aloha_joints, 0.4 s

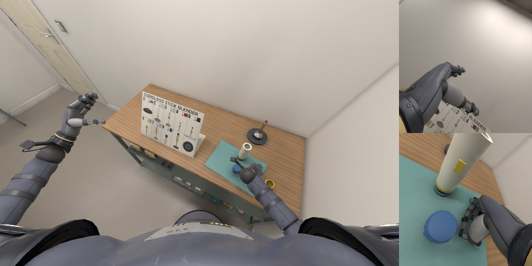R joints -7 22 -26 91 -22 -70 89, 392 -290 6, 0 0 -100, 62 -78 0, 5, tips 17 31 107, 18 58 109, 6 43 74, -10 40 66, -21 39 59. L joints -16 54 8 94 3 40 125, 502 385 436, 43 -90 6, -80 -41 -43, 96, tips 15 12 123, 21 -106 124, 4 -106 125, -13 -107 122, -28 -104 102. Torso joints 929. Camera 122 0 809, 57 0 -82, -1 -100 0
[-0.286, 0.936, 0.147, 1.637, 0.061, 0.696, 2.181, 1.00, 0.015, 0.012, 0.123, 0.021, -0.106, 0.124, 0.004, -0.106, 0.125, -0.013, -0.107, 0.122, -0.028, -0.104, 0.102, -0.128, 0.385, -0.461, 1.592, -0.382, -1.229, 1.559, 0.05, 0.017, 0.031, 0.107, 0.018, 0.058, 0.109, 0.006, 0.043, 0.074, -0.010, 0.040, 0.066, -0.021, 0.039, 0.059, 0.929]

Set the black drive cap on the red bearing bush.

[-0.286, 0.936, 0.147, 1.637, 0.061, 0.696, 2.181, 1.00, 0.015, 0.012, 0.123, 0.021, -0.106, 0.124, 0.004, -0.106, 0.125, -0.013, -0.107, 0.122, -0.028, -0.104, 0.102, -0.129, 0.385, -0.461, 1.592, -0.381, -1.229, 1.559, 0.00, 0.018, 0.035, 0.105, 0.018, 0.054, 0.107, 0.006, 0.043, 0.069, -0.010, 0.040, 0.061, -0.020, 0.040, 0.055, 0.929]
